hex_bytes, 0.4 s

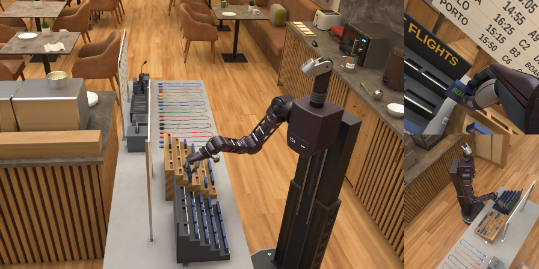R -16 1140 1432, -23 97 -9, -97 -24 -9, 8, tips 12 28 104, 20 48 106, 6 49 105, -8 35 48, -18 35 43. Base. Camera 1379, 2 54 84, 100 -4 0

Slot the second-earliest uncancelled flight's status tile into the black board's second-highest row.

AA3723A0C80282480CFFF800800800800800800800800800800800800800800800800800800
